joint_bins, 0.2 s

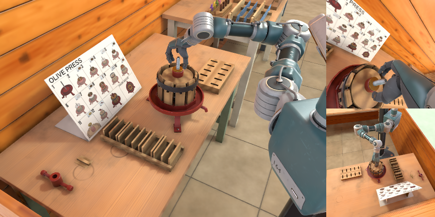R joints 84 132 -75 122 67 -75 48, 212 -596 256, -8 -7 -99, 55 -84 2, 55, tips 15 12 125, 24 82 125, 6 82 126, -10 41 63, -21 39 59. Torso joints 624. Base. Camera 477 304 838, -17 -73 -67, -98 22 1

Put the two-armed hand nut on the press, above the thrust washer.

124 123 148 124 140 117 120 153 128 127 128 128 130 128 128 129 128 128 128 129 128 128 128 128 128 128 128
